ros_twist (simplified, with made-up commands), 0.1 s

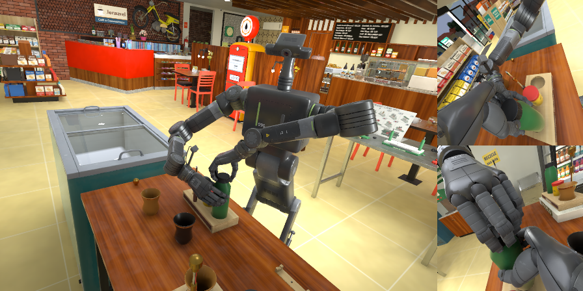R 344 -44 142, -70 50 -51, 57 82 1, 58, tips 16 11 124, 22 83 126, 4 86 125, -12 84 122, -28 81 109. L 345 -44 212, -1 -1 -100, -25 97 -1, 42, tips 15 -19 124, 22 -76 125, 3 -76 125, -13 -69 121, -28 -71 109. Base. Camera 1091 396 703, -78 -50 -38, -57 81 10

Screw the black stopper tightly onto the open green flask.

right_twist: {linear: {x: -0.002, y: -0.004, z: 0.001}, angular: {x: 0.00, y: 0.00, z: 0.00}}
right_gripper: {position: 0.043}
right_thumb: {thumb_x: 0.000, thumb_y: 0.000, thumb_z: 0.000}
right_index: {index_x: 0.000, index_y: 0.000, index_z: 0.000}
right_middle: {middle_x: 0.000, middle_y: 0.000, middle_z: 0.000}
right_ring: {ring_x: 0.000, ring_y: 0.000, ring_z: 0.000}
right_little: {little_x: 0.000, little_y: 0.000, little_z: 0.000}
left_twist: {linear: {x: 0.007, y: -0.002, z: 0.000}, angular: {x: 0.01, y: 0.01, z: -0.93}}
left_gripper: {position: 0.028}
left_thumb: {thumb_x: 0.000, thumb_y: 0.000, thumb_z: 0.000}
left_index: {index_x: 0.000, index_y: 0.000, index_z: 0.000}
left_middle: {middle_x: 0.000, middle_y: 0.000, middle_z: 0.000}
left_ring: {ring_x: 0.000, ring_y: 0.000, ring_z: 0.000}
left_little: {little_x: 0.000, little_y: 0.000, little_z: 0.000}
cmd_vel: {linear: {x: 0.000, y: 0.000}, angular: {z: 0.00}}
